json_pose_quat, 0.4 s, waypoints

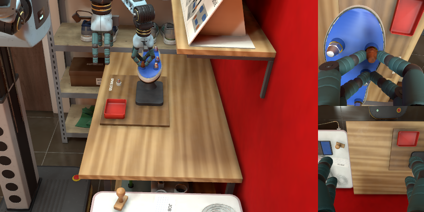R 359 -200 418, 0 0 -100, 0 100 0, 112, tips 19 -66 131, 19 66 131, -19 66 131, -19 -66 131. L 487 89 237, -1 13 -99, -99 -12 -1, 12, tips 18 15 131, 19 -13 131, -19 -7 128, -19 5 128. Base. Camera 495 -1264 940, 4 82 -57, 100 -2 5
{"right": {"position": [0.359, -0.200, 0.418], "rotation": [0.001, 0.000, -1.000, -0.001], "gripper": 0.112, "thumb": [0.019, -0.066, 0.131], "index": [0.019, 0.066, 0.131], "middle": [-0.019, 0.066, 0.131], "ring": [-0.019, -0.066, 0.131]}, "left": {"position": [0.487, 0.089, 0.237], "rotation": [0.047, -0.747, 0.662, 0.047], "gripper": 0.012, "thumb": [0.018, 0.015, 0.131], "index": [0.019, -0.013, 0.131], "middle": [-0.019, -0.007, 0.128], "ring": [-0.019, 0.005, 0.128]}, "base": [0.000, 0.000, 0.000]}

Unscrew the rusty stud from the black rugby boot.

{"right": {"rotation": [0.000, 0.000, -1.000, -0.001]}, "left": {"position": [0.473, 0.077, 0.237], "rotation": [0.015, -0.980, 0.189, 0.065], "gripper": 0.000, "thumb": [0.018, 0.004, 0.127], "index": [0.019, 0.002, 0.124], "middle": [-0.019, -0.001, 0.125], "ring": [-0.019, -0.002, 0.125]}, "base": [0.000, 0.000, -0.001]}
